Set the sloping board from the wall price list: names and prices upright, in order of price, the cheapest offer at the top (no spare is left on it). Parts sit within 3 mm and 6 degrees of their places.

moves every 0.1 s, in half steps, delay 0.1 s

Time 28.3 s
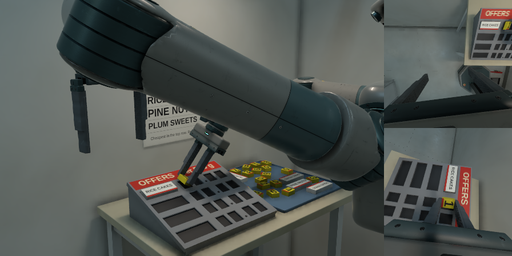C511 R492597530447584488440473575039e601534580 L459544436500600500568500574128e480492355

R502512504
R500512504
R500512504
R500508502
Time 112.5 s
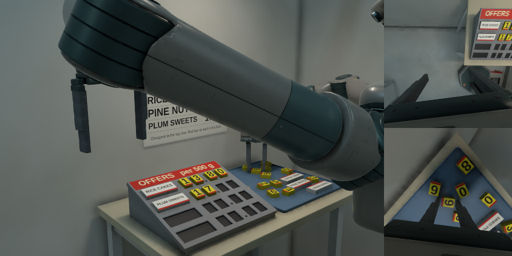C511 R565622622500600500596500473050e642534591 L459544436500600500568500574128e480492355

hold
hold
hold
R500490500
R500474500500500500494
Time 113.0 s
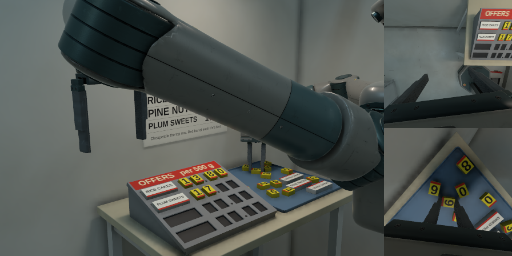C511 R565622622500600500596500473039e642534591 L459544436500600500568500574128e480492355

R497452490
R492432475
R483422445502490500500
R469420414502472502500
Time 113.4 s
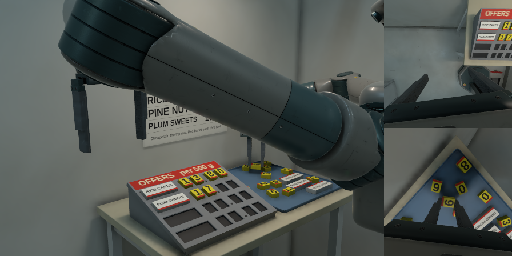C511 R563613619500600500597500474039e643530591 L459544436500600500568500574128e480492355

R458428387504446504500e494454495
R451440372508422503500e490462495
R448450364510402503500e477466494
R446458360512392503500e465470493
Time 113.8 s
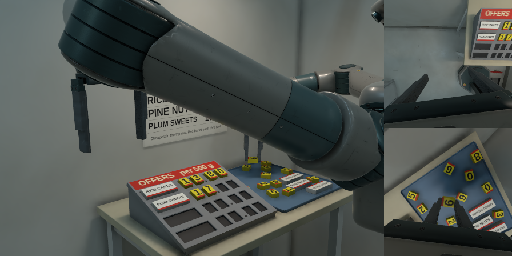C511 R556603601498600504600502509039e642523590 L459544436500600500568500574128e480492355

R444460358514388503500
R444462356516386501500
R446462356518386498500
R446462356518386496500
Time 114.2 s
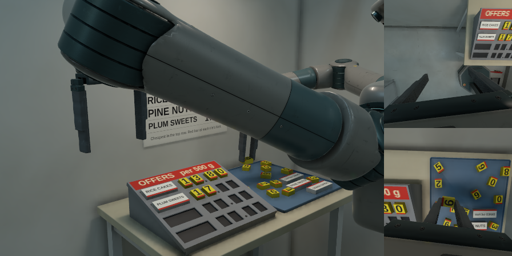C511 R547597579493599510576499565039e635518588 L459544436500600500568500574128e480492355

R446464356520388494500
R444462356522388494500e407460470
R444466356523388492500e398458462
R442470356525388490500e390458455
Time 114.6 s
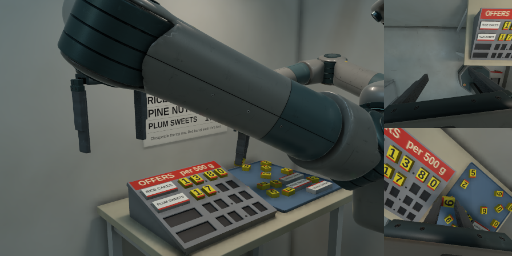C511 R539592560489598515533489594039e625515586 L459544436500600500568500574128e480492355

R440488365525388488500e383472450
R437512377527390488500e381488446
R444540404525398488500e396508453
R455560444523412488500
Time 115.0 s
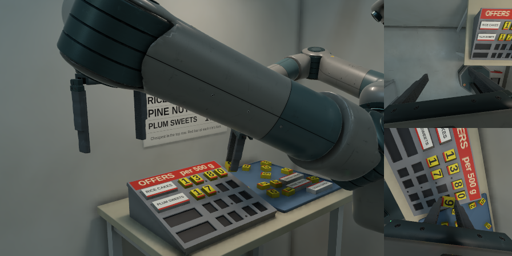C511 R529591540484596521473475593039e607509578 L459544436500600500568500574128e480492355

R470564476517436491500
R484556497510462495500
R492540505
hold
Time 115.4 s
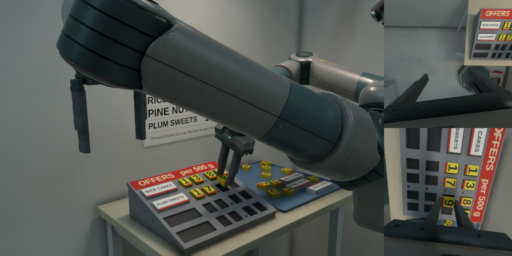C511 R523601535481595524442470576039e597514574 L459544436500600500568500573128e480492355

R500508502
hold
hold
hold
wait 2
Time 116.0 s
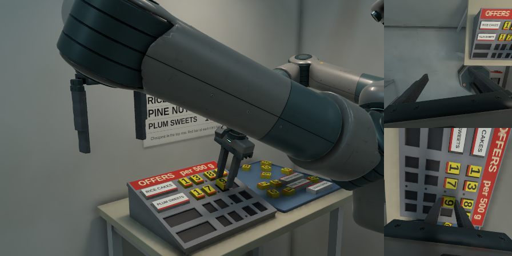C511 R523603535481595524442470575039e596515575 L459544436500600500568500574128e480492355

hold
R504498502
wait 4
R502500500
R502502502
R502506504
R500508504
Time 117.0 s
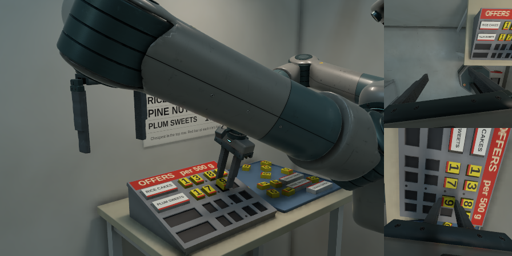C511 R523603536481595524442470575039e597515575 L459544436500600500568500574128e480492355

R500510504
R500512504
R500512504
R500510502
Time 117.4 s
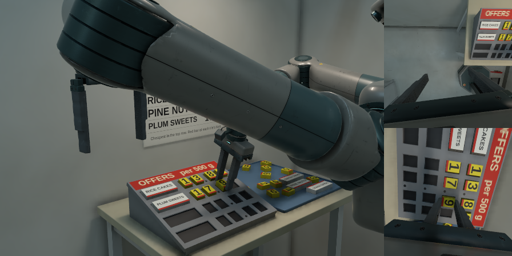C511 R523604536481595524442470575039e597516575 L459544436500600500568500574128e480492355

hold
hold
hold
R502500500500498500511
